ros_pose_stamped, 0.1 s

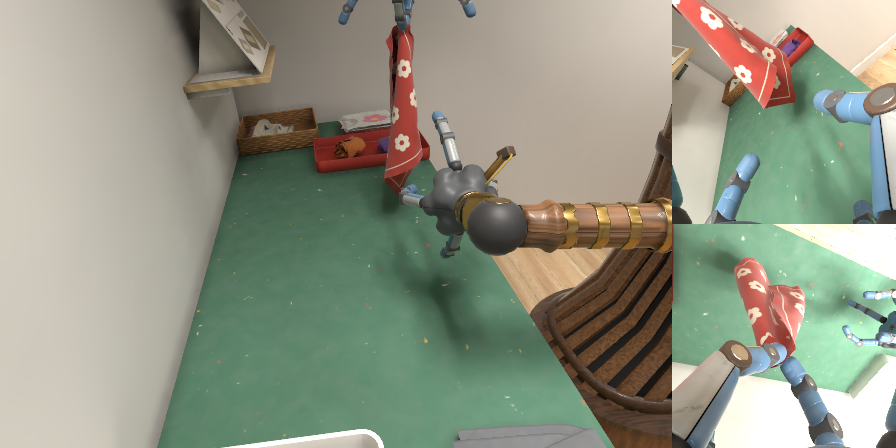R 660 -130 487, 6 13 -99, 41 90 14, 0, tips 0 -10 179, 141 0 160, -1 9 176, -140 0 160. L 645 129 210, 2 -97 -26, -100 -3 0, 90, tips 0 55 179, 139 0 161, 0 -55 179, -140 0 160. Base. Camera 867 926 644, 0 -85 -52, -99 7 -10
right_pose: {position: {x: 0.6605, y: -0.1298, z: 0.4868}, orientation: {x: 0.210, y: 0.975, z: 0.068, w: 0.015}}
right_gripper: {position: 0.0000}
right_thumb: {thumb_x: 0.0000, thumb_y: -0.0101, thumb_z: 0.1787}
right_index: {index_x: 0.1406, index_y: 0.0003, index_z: 0.1603}
right_middle: {middle_x: -0.0006, middle_y: 0.0089, middle_z: 0.1764}
right_ring: {ring_x: -0.1402, ring_y: 0.0002, ring_z: 0.1605}
left_pose: {position: {x: 0.6448, y: 0.1291, z: 0.2103}, orientation: {x: 0.568, y: -0.554, z: 0.436, w: 0.425}}
left_gripper: {position: 0.0898}
left_thumb: {thumb_x: 0.0000, thumb_y: 0.0548, thumb_z: 0.1790}
left_index: {index_x: 0.1395, index_y: 0.0002, index_z: 0.1608}
left_middle: {middle_x: -0.0001, middle_y: -0.0546, middle_z: 0.1788}
left_ring: {ring_x: -0.1404, ring_y: -0.0001, ring_z: 0.1604}
base: {forward: 0.0000, left: 0.0000, turn_left: 0.000}

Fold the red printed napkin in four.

right_pose: {position: {x: 0.6603, y: -0.1298, z: 0.4869}, orientation: {x: 0.210, y: 0.975, z: 0.069, w: 0.015}}
right_gripper: {position: 0.0005}
right_thumb: {thumb_x: 0.0000, thumb_y: -0.0055, thumb_z: 0.1763}
right_index: {index_x: 0.1405, index_y: 0.0003, index_z: 0.1604}
right_middle: {middle_x: -0.0004, middle_y: -0.0007, middle_z: 0.1706}
right_ring: {ring_x: -0.1395, ring_y: 0.0002, ring_z: 0.1604}
left_pose: {position: {x: 0.6449, y: 0.1292, z: 0.2102}, orientation: {x: 0.568, y: -0.554, z: 0.436, w: 0.425}}
left_gripper: {position: 0.0896}
left_index: {index_x: 0.1400, index_y: 0.0002, index_z: 0.1603}
left_middle: {middle_x: -0.0001, middle_y: -0.0544, middle_z: 0.1788}
left_ring: {ring_x: -0.1399, ring_y: -0.0001, ring_z: 0.1600}
base: {forward: 0.0001, left: 0.0001, turn_left: 0.000}
